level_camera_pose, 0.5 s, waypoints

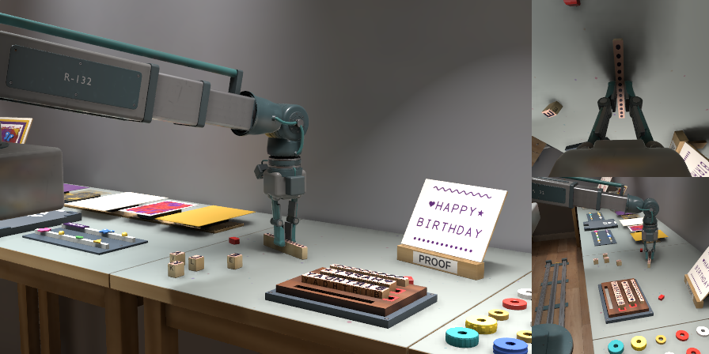R 36 351 1505, 0 100 0, 85 0 52, 11. Base. Camera 381, 0 15 99, 100 0 0
R509588626500600500585500552011 B500500500

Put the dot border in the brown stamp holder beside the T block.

R509583626500600500585500552007
